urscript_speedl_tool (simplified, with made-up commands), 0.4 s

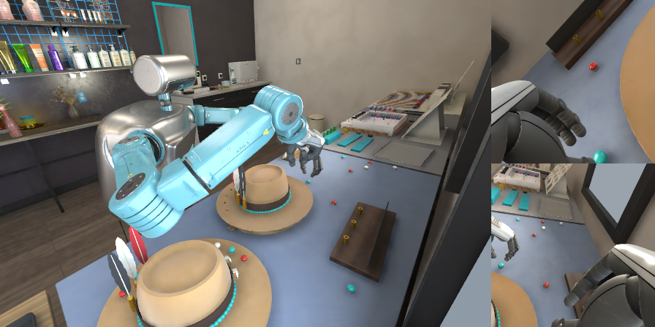R 126 257 528, -12 91 41, 96 0 28, 9, tips 16 30 124, 16 64 125, 7 44 74. L 247 465 841, 1 100 1, -73 0 69, 25, tips 15 -27 125, 24 -67 126, 6 -67 126. Base. Camera 1320, -3 44 90, 100 6 0

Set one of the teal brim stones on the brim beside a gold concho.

right: speedl(in_tool([0.000, 0.000, 0.000, 0.00, 0.00, 0.00]), a=5)
right: rq_move(230)
right: set_thumb([0.000, 0.000, 0.000])
right: set_index([0.000, 0.000, 0.000])
right: set_middle([0.000, 0.000, 0.000])
left: speedl(in_tool([0.001, 0.002, 0.064, 0.02, 0.03, 0.00]), a=5)
left: rq_move(188)
left: set_thumb([0.000, 0.000, 0.000])
left: set_index([0.000, 0.000, 0.000])
left: set_middle([0.000, 0.000, 0.000])
set_base([0.000, 0.000, 0.000])
